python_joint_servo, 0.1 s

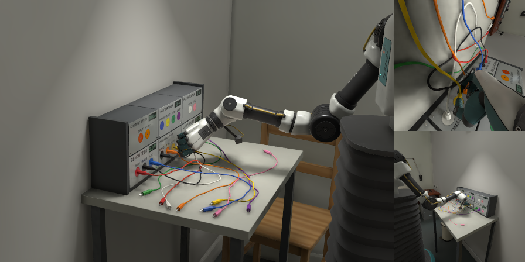R joints 24 14 77 40 -51 -118, 640 -304 49, 81 -31 -50, 19 94 -27, 1, tips 16 35 106, 21 56 108, 7 45 63, -11 43 56, -22 42 51. Torso joints 439. Base. Camera 341 1275 621, 14 -94 -30, -99 -16 2
arm.servo_j([0.411, 0.239, 1.343, 0.702, -0.897, -2.054])
arm.gripper.move(0.001)
arm.move_thumb(0.016, 0.035, 0.106)
arm.move_index(0.021, 0.056, 0.108)
arm.move_middle(0.007, 0.045, 0.063)
arm.move_ring(-0.011, 0.043, 0.056)
arm.move_little(-0.022, 0.042, 0.051)
torso.move(0.439)
base.move(0.000, 0.000, 0.000)

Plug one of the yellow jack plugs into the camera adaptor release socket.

arm.servo_j([0.431, 0.236, 1.316, 0.703, -0.890, -2.064])
arm.gripper.move(0.000)
arm.move_thumb(0.019, 0.050, 0.098)
arm.move_index(0.022, 0.042, 0.099)
arm.move_little(-0.021, 0.041, 0.051)
